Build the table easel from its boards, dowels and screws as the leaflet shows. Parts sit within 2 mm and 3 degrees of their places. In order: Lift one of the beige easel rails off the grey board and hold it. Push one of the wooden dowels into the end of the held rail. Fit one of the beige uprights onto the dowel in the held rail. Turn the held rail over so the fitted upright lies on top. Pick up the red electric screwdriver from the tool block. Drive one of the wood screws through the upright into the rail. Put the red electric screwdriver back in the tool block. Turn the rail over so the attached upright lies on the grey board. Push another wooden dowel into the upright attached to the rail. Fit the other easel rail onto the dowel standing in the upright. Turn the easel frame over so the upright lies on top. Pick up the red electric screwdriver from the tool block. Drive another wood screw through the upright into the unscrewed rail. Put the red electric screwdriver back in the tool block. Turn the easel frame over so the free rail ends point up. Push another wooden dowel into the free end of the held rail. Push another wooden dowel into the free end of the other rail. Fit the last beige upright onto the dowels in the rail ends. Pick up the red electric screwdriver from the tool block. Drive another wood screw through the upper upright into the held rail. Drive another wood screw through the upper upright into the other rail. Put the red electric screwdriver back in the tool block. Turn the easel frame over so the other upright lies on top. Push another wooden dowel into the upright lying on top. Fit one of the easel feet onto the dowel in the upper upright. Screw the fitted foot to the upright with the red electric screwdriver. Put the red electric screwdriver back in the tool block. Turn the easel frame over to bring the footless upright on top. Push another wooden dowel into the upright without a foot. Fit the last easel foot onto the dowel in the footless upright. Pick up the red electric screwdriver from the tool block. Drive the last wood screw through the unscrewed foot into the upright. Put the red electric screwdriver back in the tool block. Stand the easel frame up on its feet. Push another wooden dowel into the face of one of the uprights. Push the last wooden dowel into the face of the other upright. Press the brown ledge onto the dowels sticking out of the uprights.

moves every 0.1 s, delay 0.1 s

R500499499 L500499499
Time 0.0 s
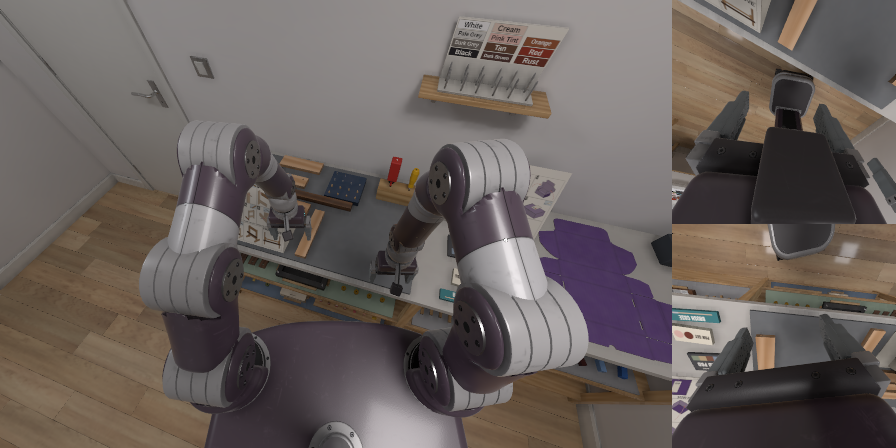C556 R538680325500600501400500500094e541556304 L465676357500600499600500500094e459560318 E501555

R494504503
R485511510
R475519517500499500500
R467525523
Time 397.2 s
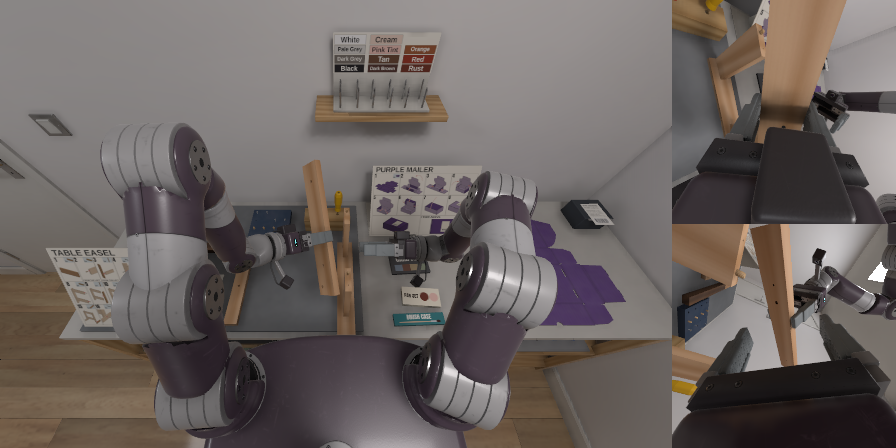C554 R517652338400499498502427432094e570589324 L488646350566551555573438471060e451547304 E499553

R504546486526501499500 L486497515503486523500
R504546486527501499500 L485501504497485521500
R503547486527501499500 L484506492491485519500
R503547486526501499500 L487513478485488515500
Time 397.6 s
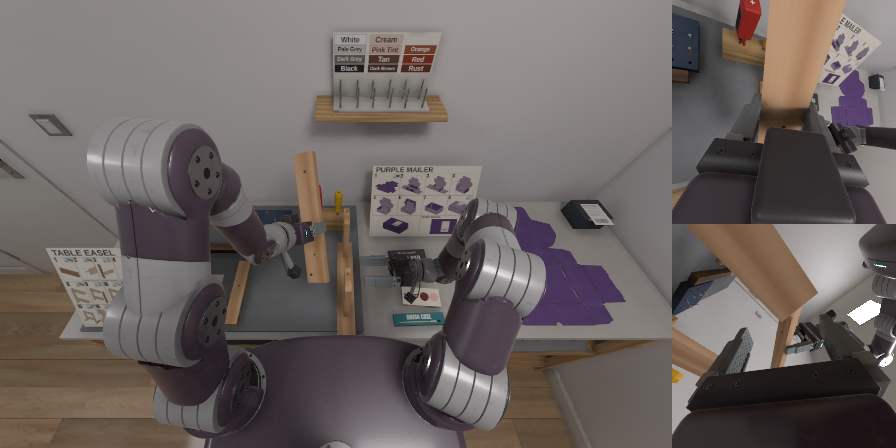C554 R518670334400499498502455411094e573603325 L482647355536567565592464486060e457542296 E499553

R503545487525501499500 L492518468480493512500
R503537489521501499500 L503515474477499510500
R502527491516500498500 L514510485475503508500
R501516495510500498500 L519506492475505508500
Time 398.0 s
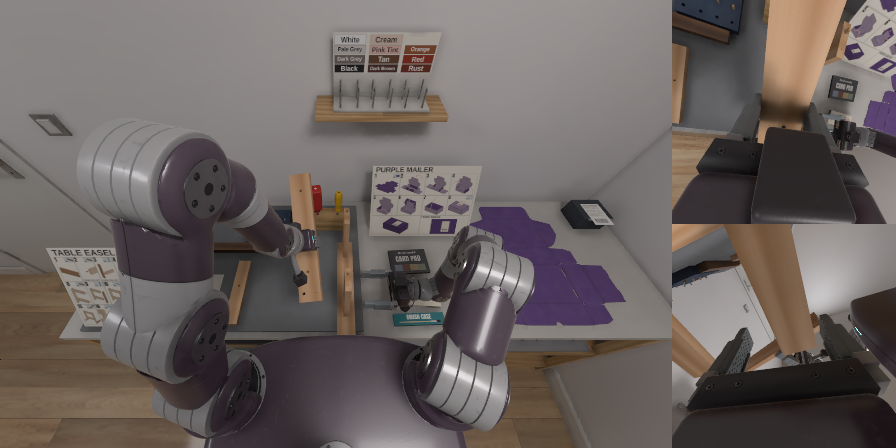C554 R520691328400499499501493400094e576625322 L480654344513591539598484506060e463539292 E499553

R500508498505501499500 L519503494477505509500
L516501495482504508500
L512499496487503506500
L507499497492502503500
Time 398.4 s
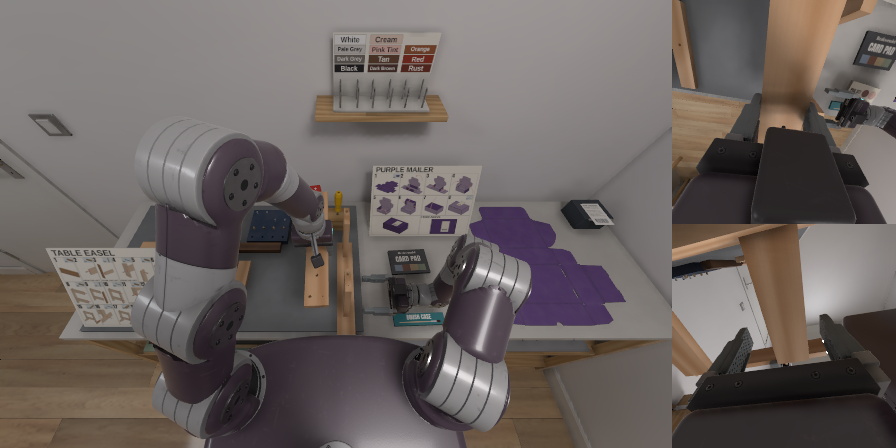C554 R520695327400500500500501400094e576627321 L488656341503600506600497503060e469544298 E499553

L502499498496501501500
hold
hold
hold
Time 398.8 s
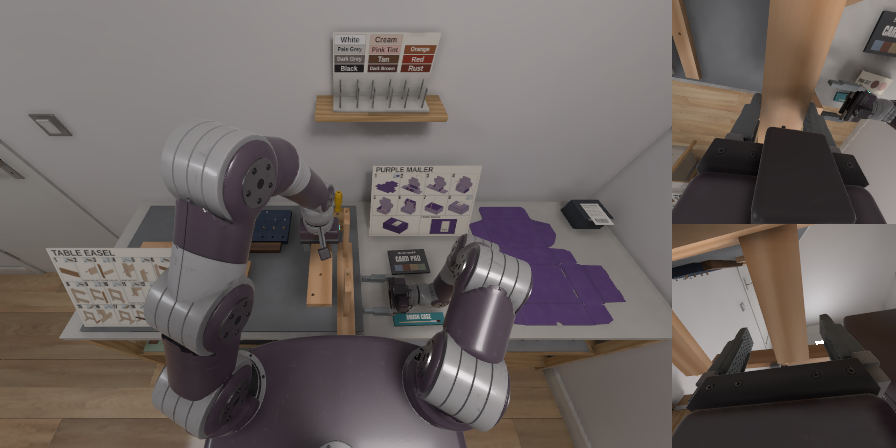C554 R520695327400500500500500400094e576626321 L489656340501600500600499501060e470545299 E499553

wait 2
R498499500 L498498499
hold
R498499499
hold
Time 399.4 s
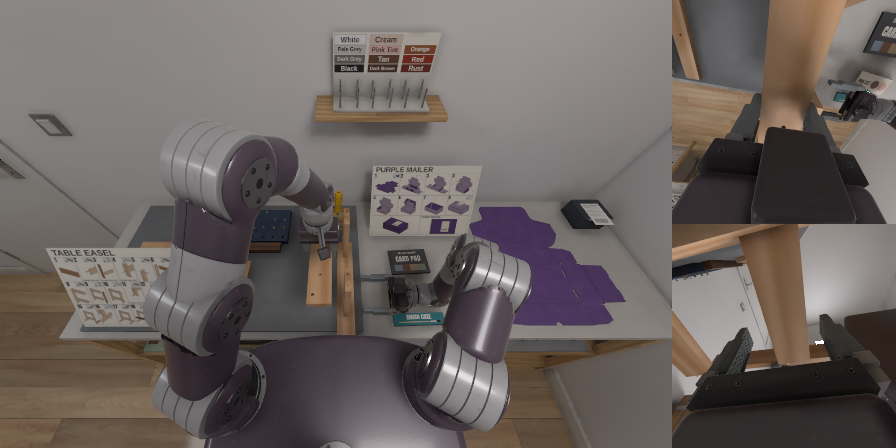C554 R520695327400500500500500400094e576626321 L489656340501600500600499501060e470545299 E499553

hold
hold
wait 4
R490500498
R480500497
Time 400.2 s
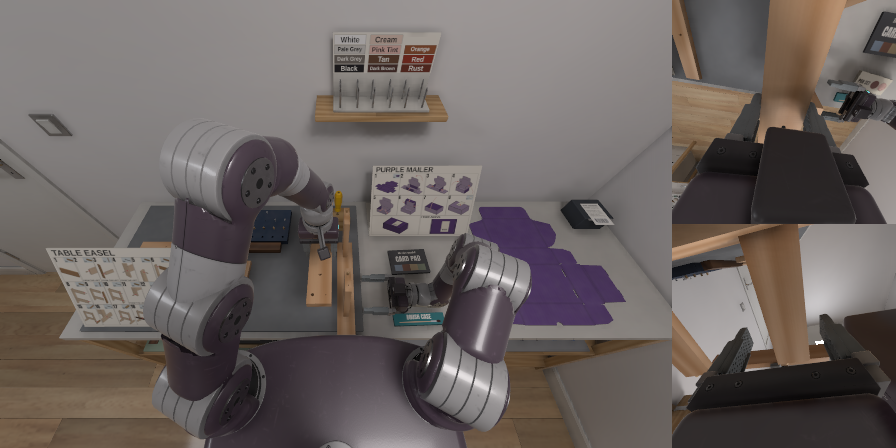C554 R518695327400500500500500400094e574627322 L489656340501600500600499501060e469545299 E499553

R474499498
R474499499501499499500
R479500498
R485500498
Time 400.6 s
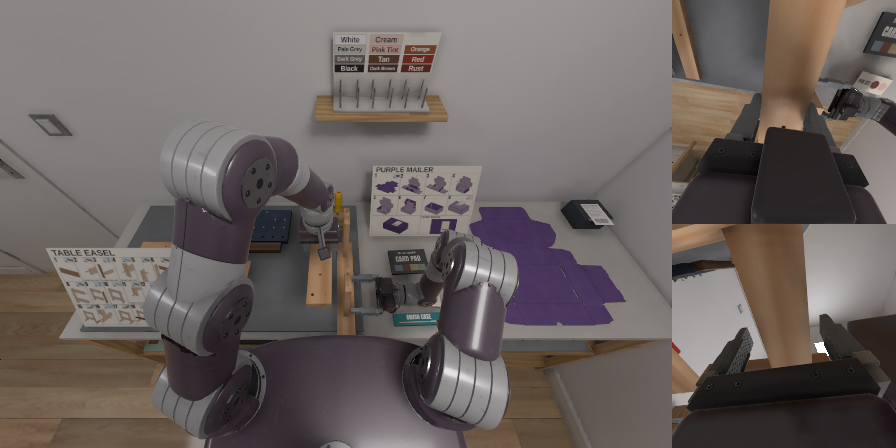C554 R508695327400501498502501400094e566626325 L489656340501600500600499501060e470545299 E499553

R491499499
hold
R498499499
R499499499500501500460
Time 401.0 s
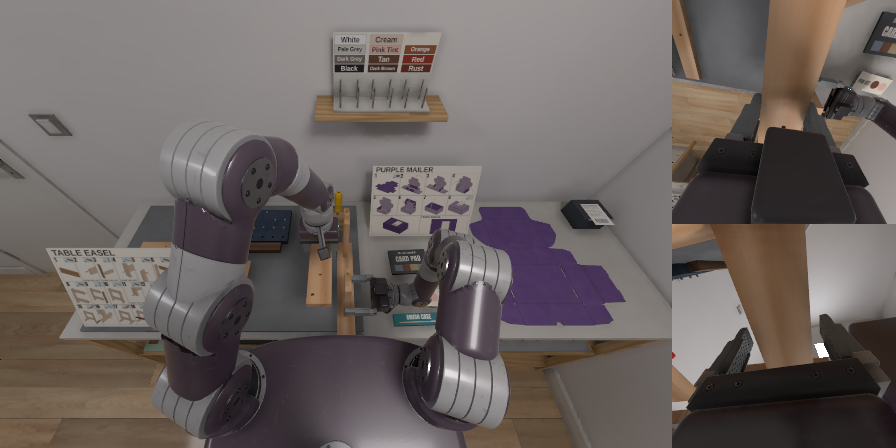C554 R505695327400501499501501400094e563626325 L489656340501600500600499501060e470545299 E499553

R499499499500500500460
R500499499500500500460
R499499499500500500490
R499499499500500500490
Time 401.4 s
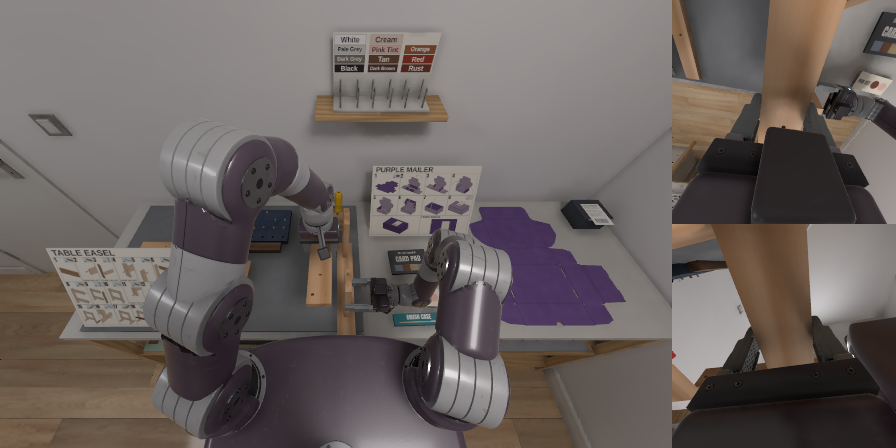C554 R505695327400501499501501400070e563626325 L489656340501600500600499501060e470545299 E499553

R500499499500500500490
hold
hold
hold
hold
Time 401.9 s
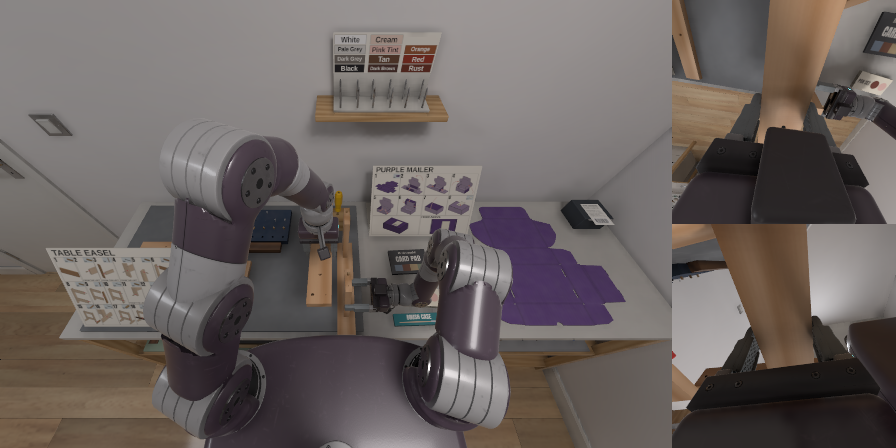C554 R506695327400501499501501400070e564626325 L489656340501600500600499501060e470545299 E499553

hold
hold
hold
hold
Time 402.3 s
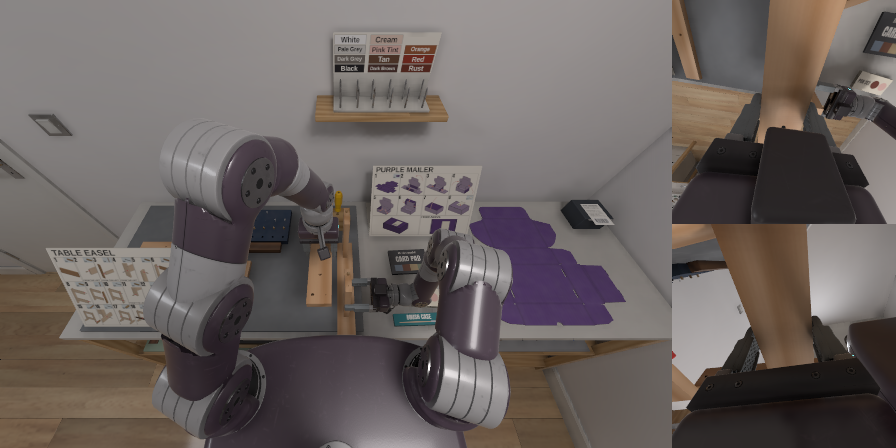C554 R506695327400501499501501400070e564626325 L489656340501600500600499501060e470545299 E499553

hold
hold
L511501499501500500500
L524504499503500500500
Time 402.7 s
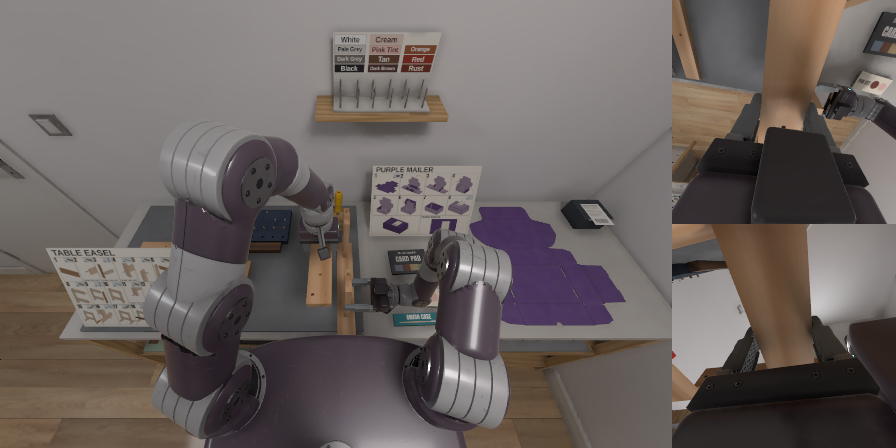C554 R506695327400501499501501400070e564626325 L491657341501600500600499502060e471545299 E499553

L535507498504501500500
L540509498504501499500
L531510499
L518511498501500499500
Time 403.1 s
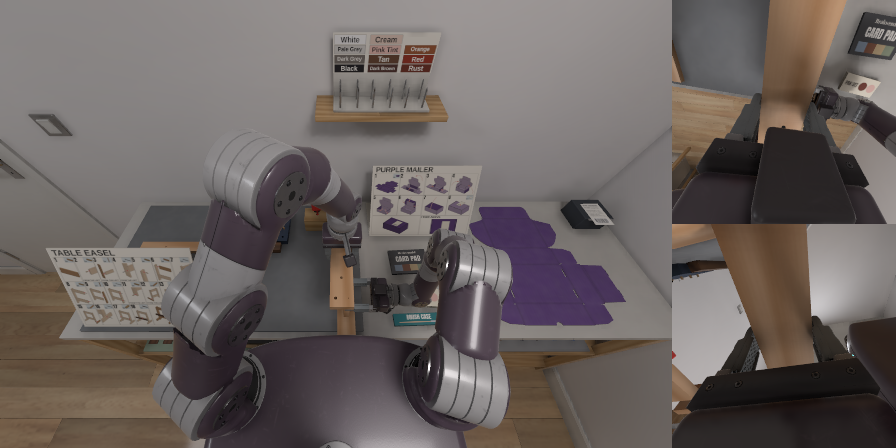C554 R505695327400500499501501400070e563626325 L506661341500600505600500501060e480549300 E499553

L507509498
L501506499
L499504499501500500500
L499503499
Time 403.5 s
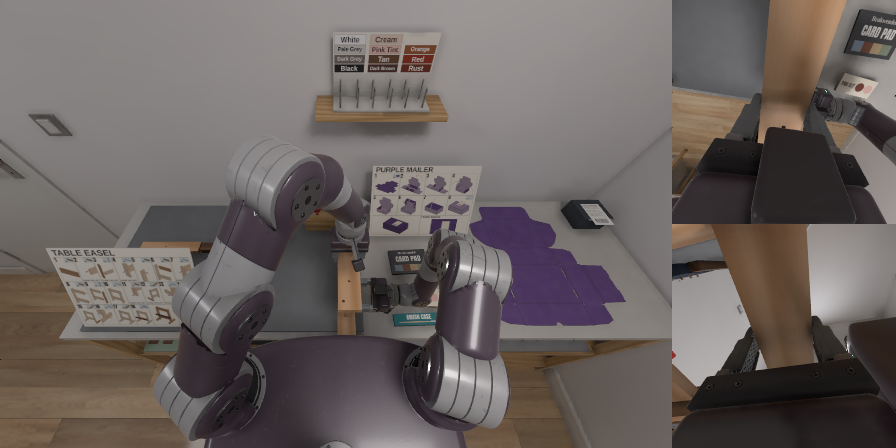C554 R506695327400501499501501400070e564626325 L508665340501600505600499501060e482552302 E499553

L499502499
L500501500
L500501500
hold
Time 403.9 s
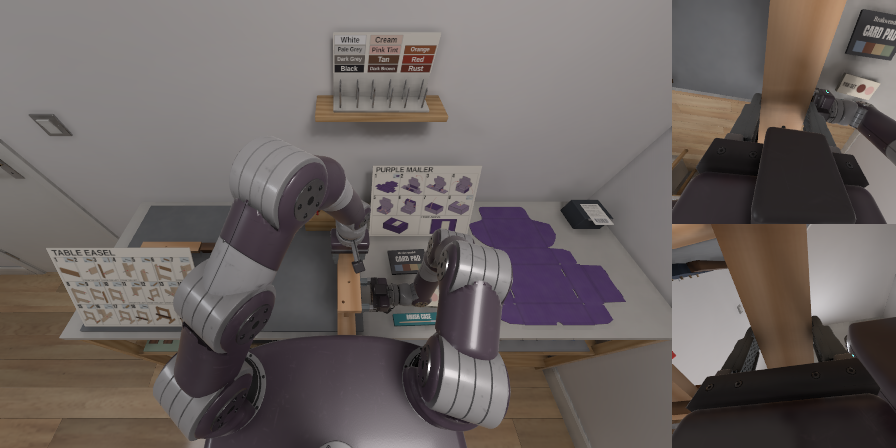C554 R506695327400500499501501400070e564626325 L508666340500600506600500501060e483552303 E499553

hold
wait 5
L500504500
L500505500
L500502500
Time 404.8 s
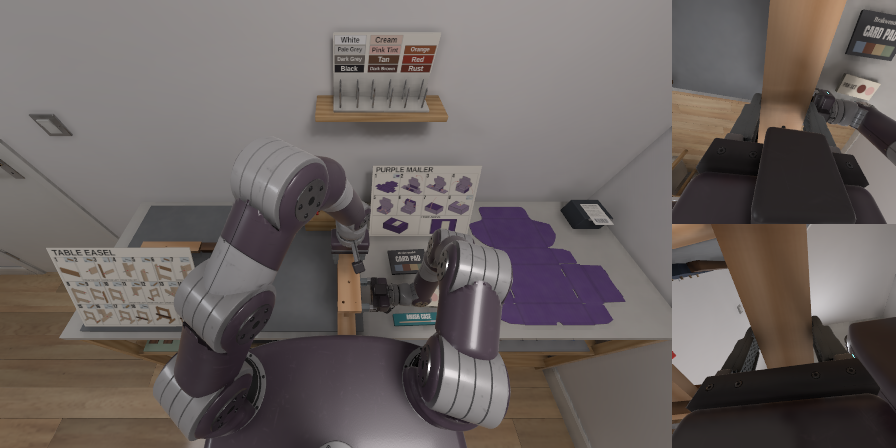C554 R506695327400500499501501400070e564626326 L508666341500600506600500501060e483553303 E499553

L499499500500500499518
hold
L499499498
hold
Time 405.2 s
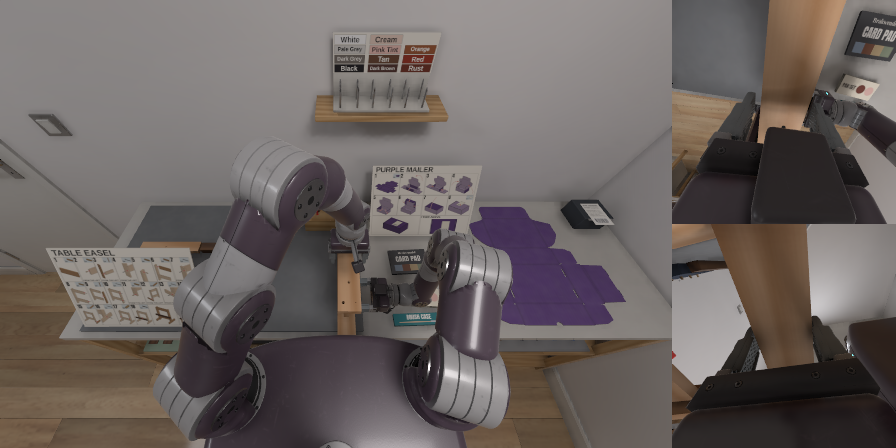C554 R505695326400501499501501400070e563626325 L508666340501600506600499501078e483552302 E499553

L499497498
L499491499
L499484501500500500493
L499480508501500500500
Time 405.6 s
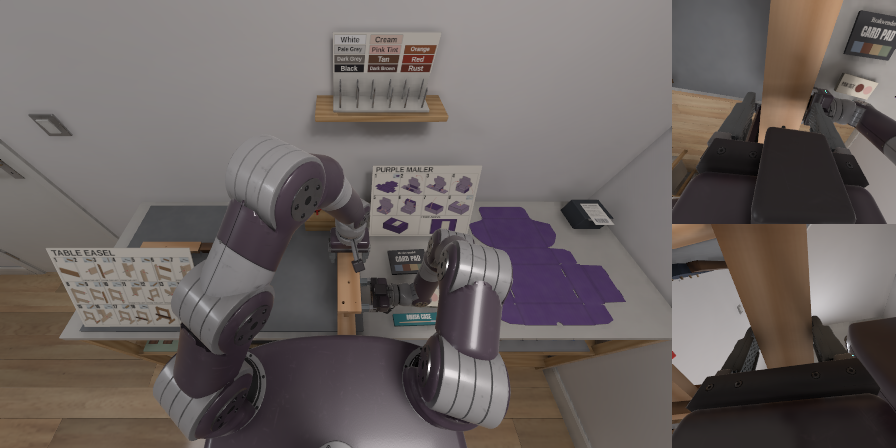C554 R505695327400501499501501400070e563626325 L508662341501600506600499501071e481550301 E499553

L499479519503500500483
L499486533504500500500
L499495544506500500482
L499500549507500500500
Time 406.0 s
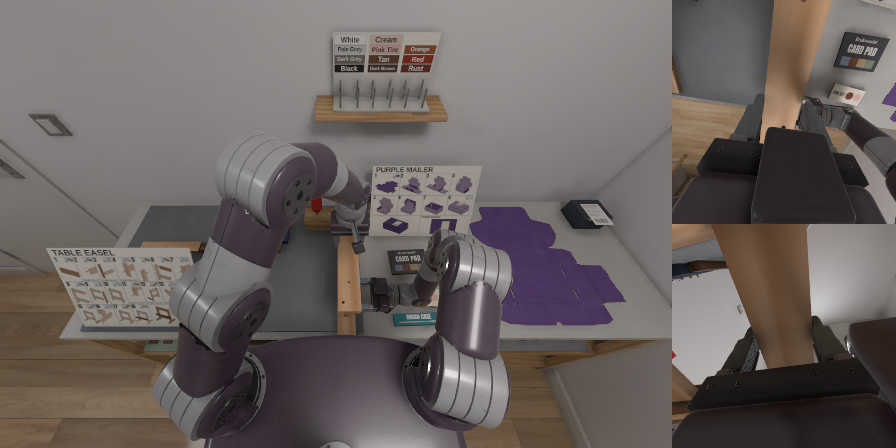C554 R506695327400501499501501400070e564626325 L508657355501599512600499501036e480552304 E499553

L499500549507500500483
L499499549507500500500
L499499550507500500487
L499499550507500500500
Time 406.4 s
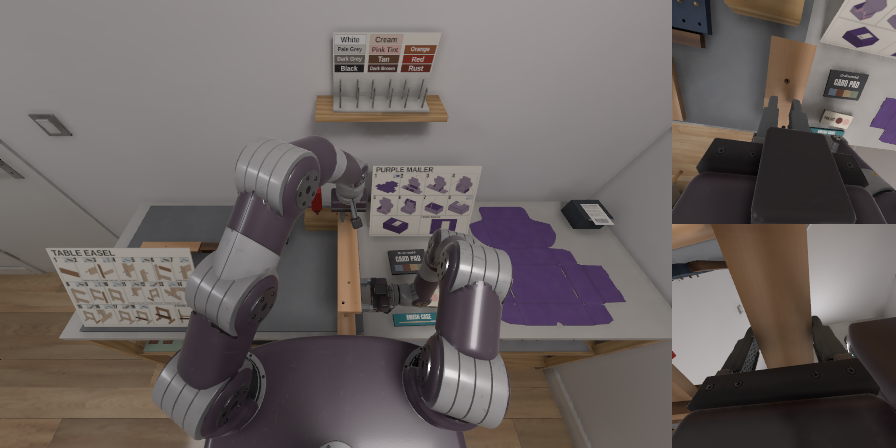C554 R506695326400501499501501400070e564626325 L508657377501598520600499501002e480561313 E499553

L499500547507499500495
L499506530505499500500
L499511512503500500500
L499511503
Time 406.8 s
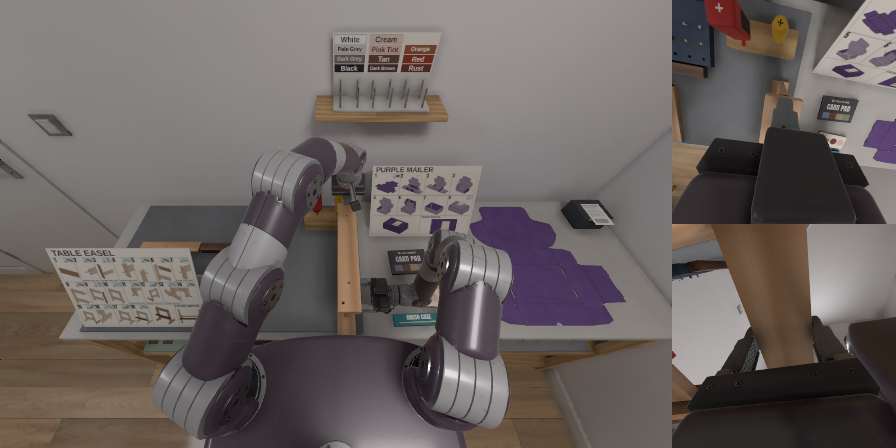C554 R506695326400501499501501400070e564626325 L508660391500596526600500501000e481570320 E499553

L500509499
L500509498
L499509498
L499510497
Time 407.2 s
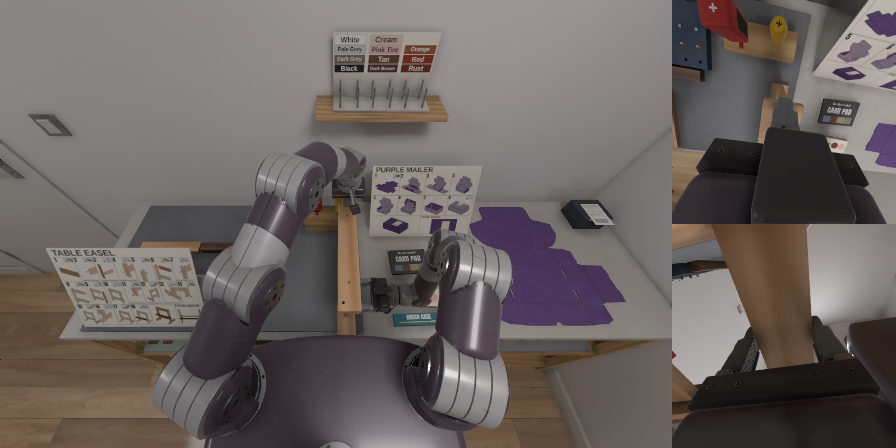C554 R506695327400501499501501400070e564626325 L508662391500596528600499501000e481571321 E499553

L499510497
L499511497
hold
hold
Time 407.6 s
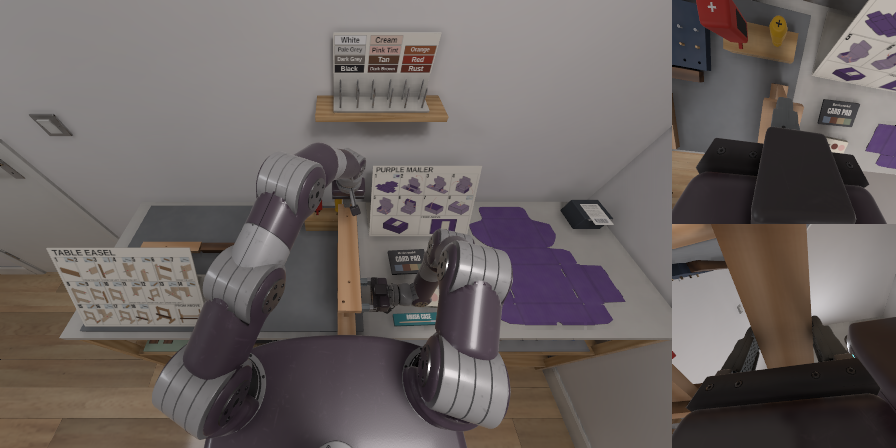C554 R506695327400500499501501400070e564626325 L508663392501596528600499501000e482571322 E499553

L499513497
L499516497
L499515497499500500500
L498515497
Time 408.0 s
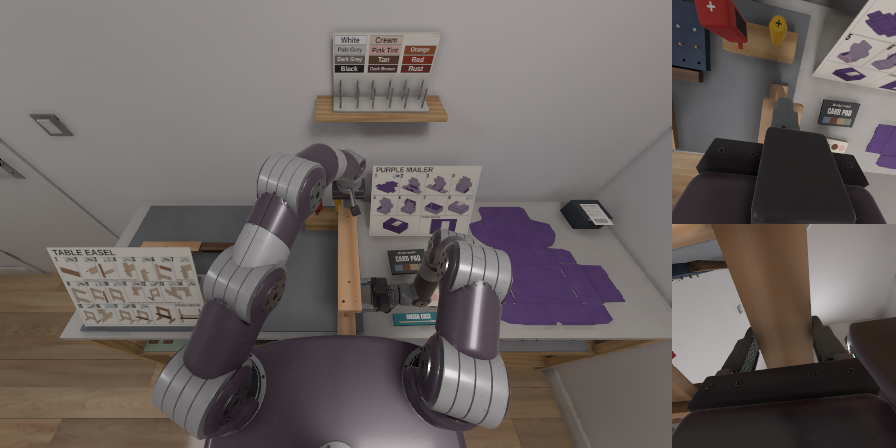C554 R506695327400500499501501400070e564626326 L508663392501596529600499501000e482572322 E499553

hold
hold
L499506497
L498497496
L499487488
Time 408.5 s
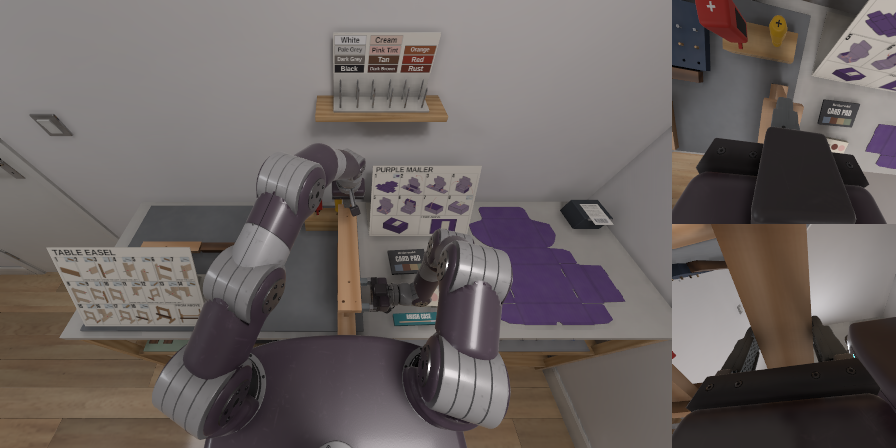C554 R506695327400501499501501400070e564626325 L508663391501596528600499501000e481571321 E499553

L499478478
L499483463
L499494451
R499499499 L499499445
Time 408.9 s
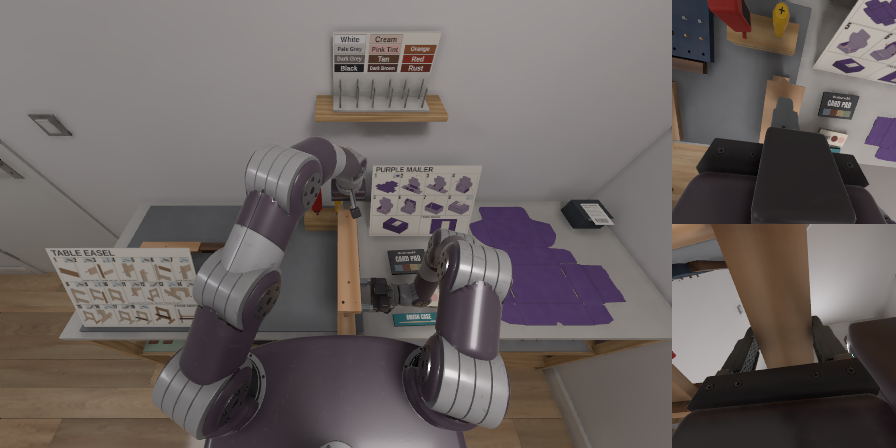C554 R505695326400501499501501400070e563626325 L508657379501596528600499501000e480559311 E499553

L499499444
L499499444
L498500444
L498500444
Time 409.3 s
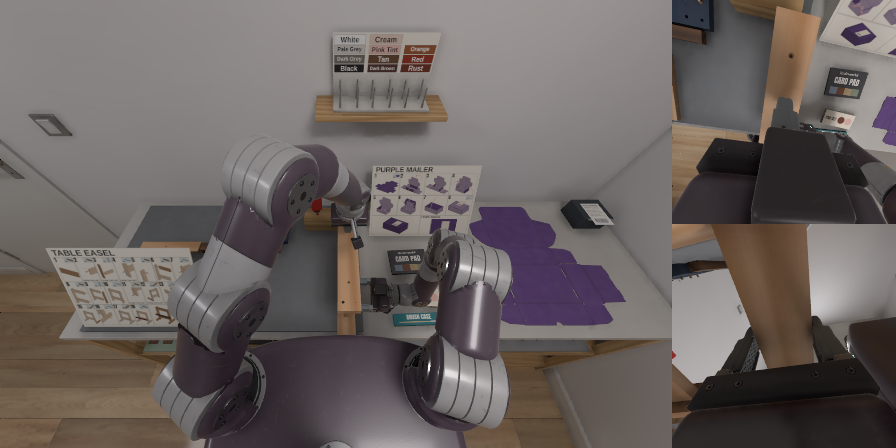C554 R505695327400501499501501400070e563626325 L508657356500596528600499501000e480549299 E499553

L499501446
L499505457
L499509471
L499512485e507502500
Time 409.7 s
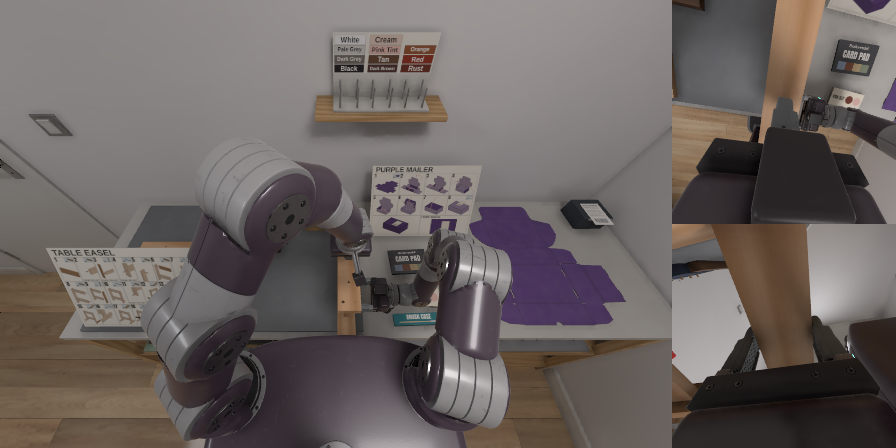C554 R505695327400501499501501400070e563626325 L508658336500596528600499501000e481545290 E499553

L499512493e507503505
L499511497e505505506
L499509498e504505505
L499508498e503505504
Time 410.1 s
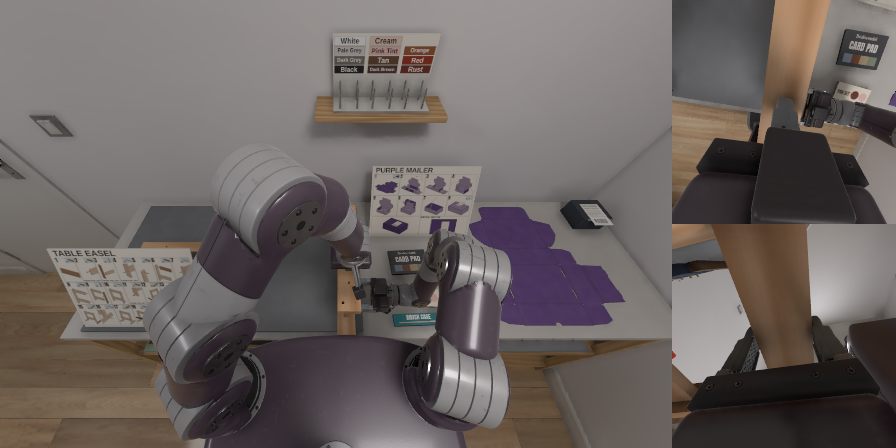C554 R505695327400500499501501400070e563627325 L508663334500596528600500501000e483547292 E499553

L499509498e504505504
L499509498e503505504
Le503505505
hold
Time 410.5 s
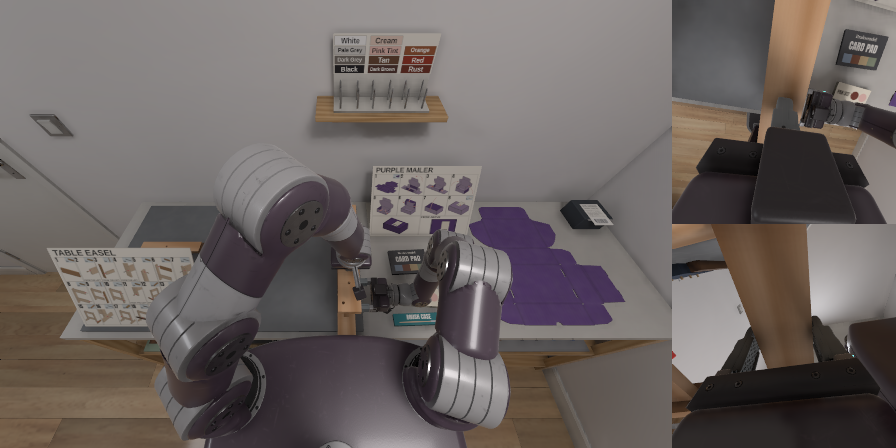C554 R506695327400500499501501400070e564627326 L508663334500596528600499501000e484547292 E499553

hold
hold
hold
hold
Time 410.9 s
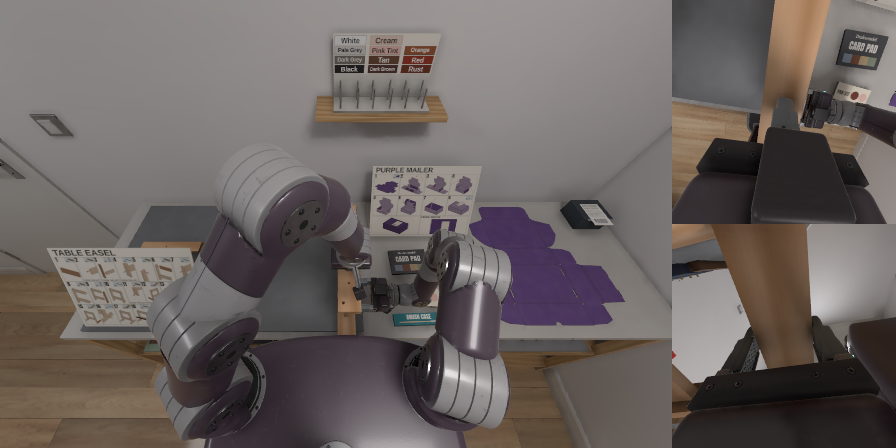C554 R506695327400500499501501400070e564627326 L508663334500596528600499501000e484547292 E499553

hold
hold
hold
hold
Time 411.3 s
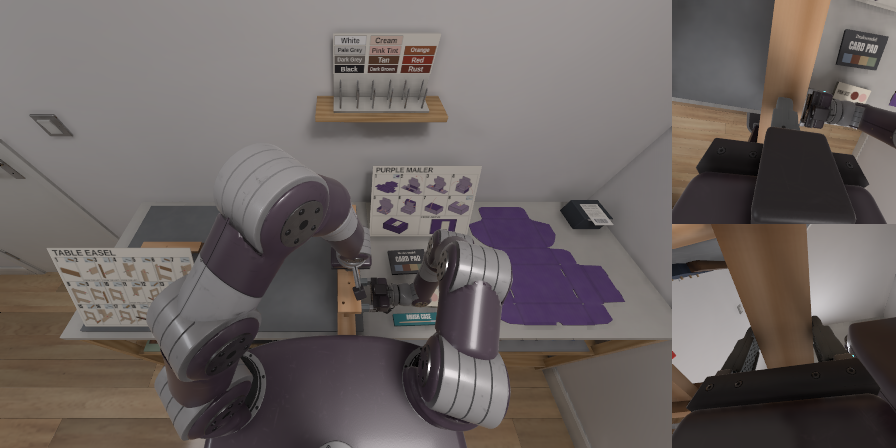C554 R506695327400500499501501400070e564627326 L508663334500596528600499501000e484547292 E499553

hold
L499496499
L497483502500501500510
L493474517501501499509
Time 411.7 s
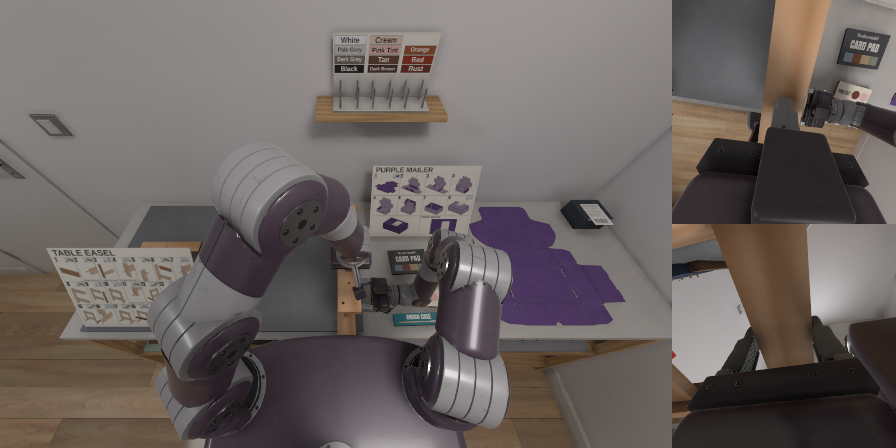C554 R505695327400501499501501400070e563626325 L508660334500596528600500501002e481545290 E499553

L487477531502502499514
L483487542503502500500
L481495548504502501519
L481498550505503500500
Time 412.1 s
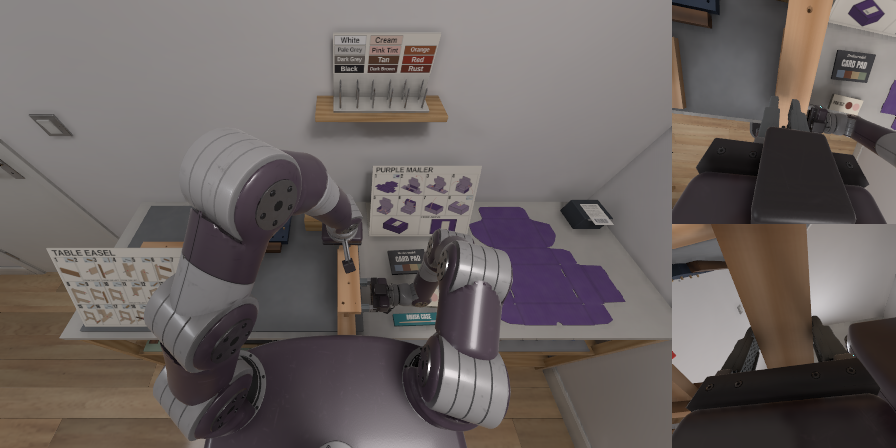C554 R506695327400501499501501400070e564626325 L501654352502595531600499498027e476545296 E499553

L481498550505503500509
L480498550505503500500
L480498550505503500510
L480499551505502500500
